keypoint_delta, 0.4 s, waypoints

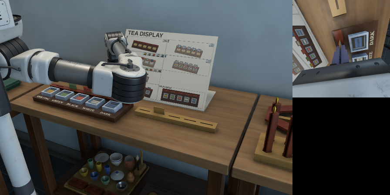R -130 515 1036, 0 100 0, -48 0 -88, 3. Base. Camera 1377, -2 46 89, 100 4 0

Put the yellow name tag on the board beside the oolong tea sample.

R500501500506500511494500488 B500500500
